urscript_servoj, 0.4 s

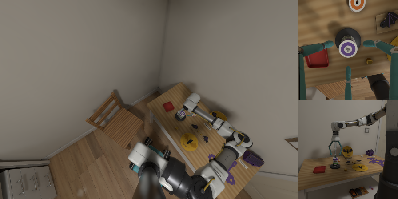R joints 76 28 -99 103 73 -78 -126, 534 -38 130, 0 0 -100, -91 -41 0, 85, tips 0 -49 200, 42 24 199, -42 25 200. Torso joints 490. Base. Camera 29 28 1214, 37 24 -90, 54 -84 0
servoj([1.3223, 0.4840, -1.7321, 1.7983, 1.2812, -1.3590, -2.1967])
rq_move(131)
set_thumb([0.000, -0.049, 0.200])
set_index([0.042, 0.024, 0.199])
set_middle([-0.042, 0.025, 0.200])
set_torso([0.490])
set_base([0.000, 0.000, 0.0000])

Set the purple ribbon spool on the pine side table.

servoj([1.2735, 0.4664, -1.7557, 1.7508, 1.2348, -1.3162, -2.2081])
rq_move(155)
set_thumb([0.000, -0.040, 0.200])
set_index([0.036, 0.020, 0.199])
set_middle([-0.035, 0.021, 0.200])
